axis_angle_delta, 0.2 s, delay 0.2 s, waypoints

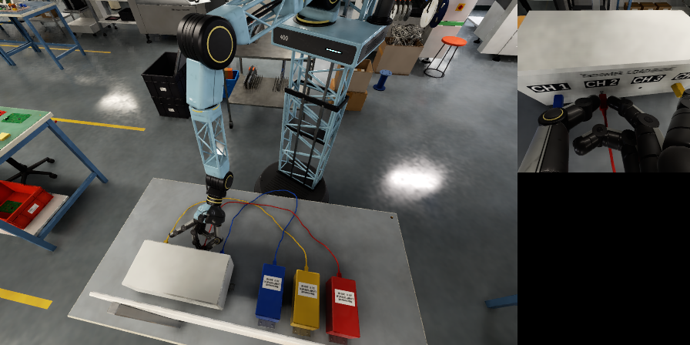R 852 63 863, 72 24 -65, 32 -95 1, 9, tips 0 -17 173, 30 127 155, 0 15 178, -30 -25 119. Base. Camera 947 442 1712, -48 -40 -78, -62 78 -2

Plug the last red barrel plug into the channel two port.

position: 0.5 0.2 0.1; rotation: -0.42 -0.88 0.24 0.1; gripper: 0.0; thumb: 0.0 0.6 -0.2; index: 0.0 0.1 -0.1; middle: 0.0 -0.8 -0.3; ring: 0.0 0.0 0.0
base: -0.1 0.0 0.0
